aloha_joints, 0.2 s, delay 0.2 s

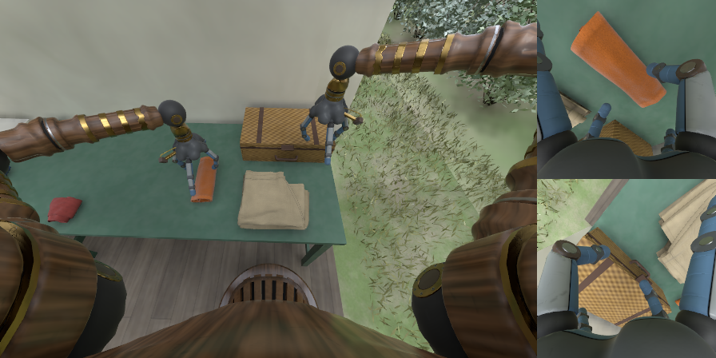R joints 46 109 -103 107 104 -72 -33, 665 -212 1030, 1 0 -100, 0 100 0, 84, tips 0 -52 179, 143 0 160, 0 52 179, -146 0 157. L joints 62 88 -103 115 83 -79 -33, 604 315 904, 0 0 -100, -6 100 0, 100, tips 0 59 179, 146 0 157, 0 -60 179, -146 0 157. Torso joints 320. Base. Head 0 56. Camera 108 1 1552, 55 0 -83, 1 -100 0
[1.077, 1.542, -1.801, 1.999, 1.446, -1.373, -0.576, 0.51, 0.000, 0.059, 0.179, 0.146, 0.000, 0.157, 0.000, -0.060, 0.179, -0.146, 0.000, 0.157, 0.804, 1.894, -1.805, 1.869, 1.813, -1.258, -0.584, 0.43, 0.000, -0.052, 0.179, 0.143, 0.000, 0.160, 0.000, 0.052, 0.179, -0.146, 0.000, 0.157, 0.320, 0.000, 0.000, 0.000, 0.005, 0.979]

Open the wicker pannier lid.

[1.078, 1.542, -1.801, 1.999, 1.446, -1.373, -0.577, 0.51, 0.000, 0.059, 0.179, 0.146, 0.000, 0.157, 0.000, -0.059, 0.178, -0.145, 0.000, 0.158, 0.794, 1.897, -1.805, 1.885, 1.791, -1.242, -0.548, 0.43, 0.000, -0.052, 0.179, 0.147, 0.000, 0.157, 0.000, 0.052, 0.179, -0.146, 0.000, 0.157, 0.320, 0.000, 0.000, 0.000, 0.005, 0.979]
